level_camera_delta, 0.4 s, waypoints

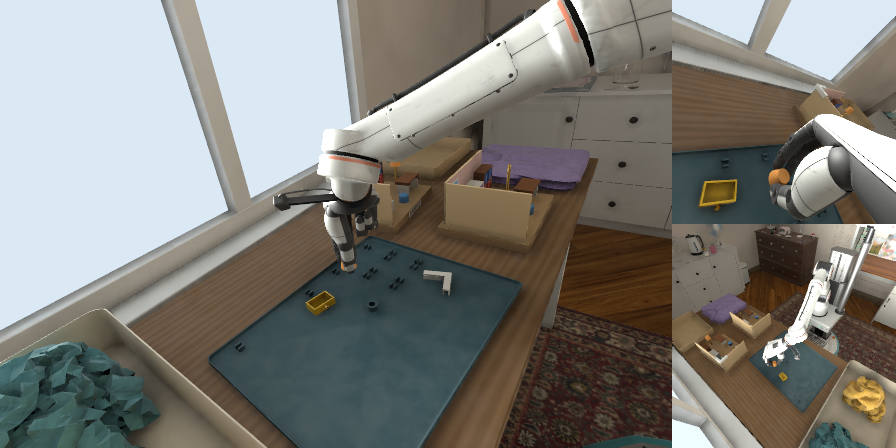R -34 411 609, 1 100 0, -11 0 99, 21, tips 21 45 176, 34 87 178, 9 87 178, -14 60 81, -31 59 73. Base. Camera 486, -7 47 88, 99 14 0

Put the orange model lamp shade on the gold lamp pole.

R550420534499504500485t500509498i499497499m500495498r500501499l501500500 B500500500
